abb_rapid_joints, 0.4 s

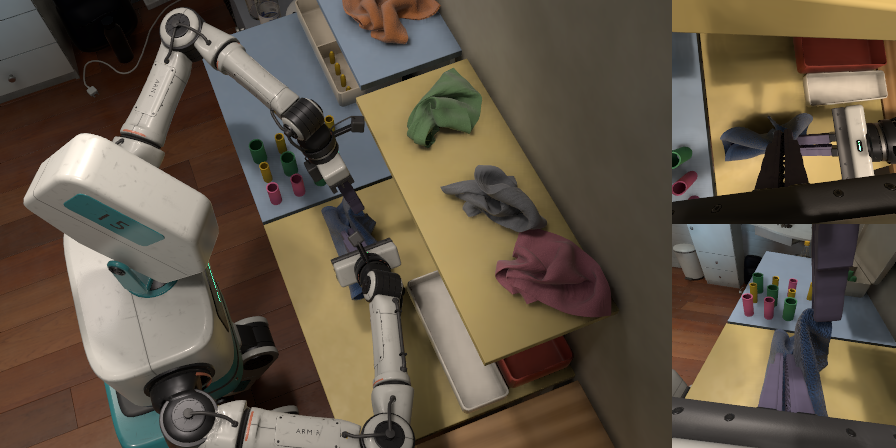R joints 80 29 -97 100 105 -33 -33, 431 105 102, 0 79 -62, 100 0 0, 5. L joints 118 46 -109 115 -78 64 -111, 459 118 201, 23 -28 -93, 1 -96 29, 3. Torso joints 302. Base. Camera 267 -600 1515, 9 46 -88, 93 -35 -9
T_ROB_R: MoveAbsJ [79.9,29.1,-96.6,100.5,105.4,-32.5,-33.5], vmax, fine, tool0;
T_ROB_R: g_MoveTo 4.6;
T_ROB_L: MoveAbsJ [117.8,46.3,-108.6,115.1,-77.6,63.5,-111.0], vmax, fine, tool0;
T_ROB_L: g_MoveTo 3.0;
Set_torso [302.0];
Set_base [0.0,0.0,0.0];

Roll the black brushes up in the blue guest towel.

T_ROB_R: MoveAbsJ [77.9,29.8,-96.0,99.9,105.6,-31.0,-35.1], vmax, fine, tool0;
T_ROB_R: g_MoveTo 6.0;
T_ROB_L: MoveAbsJ [117.6,46.1,-108.6,114.6,-77.6,63.6,-111.3], vmax, fine, tool0;
T_ROB_L: g_MoveTo 0.0;
Set_base [0.2,0.0,0.0];
